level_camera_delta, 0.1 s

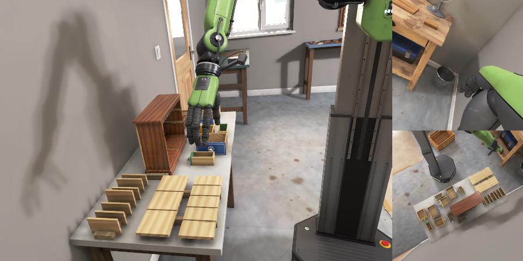R 5 289 612, 0 100 1, -38 1 -93, 96, tips 15 -12 123, 21 106 124, 4 106 125, -13 107 122. Base. Camera 663, -5 42 91, 99 11 0

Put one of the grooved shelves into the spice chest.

R500498508499500500500t500500500 B501500503
